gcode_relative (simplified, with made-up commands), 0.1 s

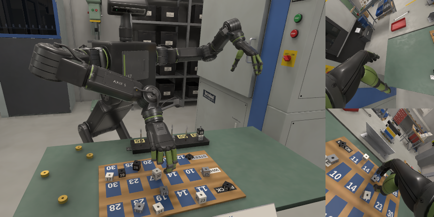R 520 -225 94, 1 0 -100, 94 -35 1, 34, tips 14 22 124, 24 71 125, 6 72 125, -10 40 66, -22 40 59. L 501 329 335, 0 0 -100, -100 0 0, 96, tips 15 12 123, 21 -106 124, 4 -106 125, -13 -107 122, -28 -104 102. Base. Camera 880 -625 480, -65 68 -34, 72 69 3

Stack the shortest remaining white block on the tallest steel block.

T1 G91 G1 X12.6 Y-17.3 Z-8.9 A0.0 B0.2 C1.0 S34.2
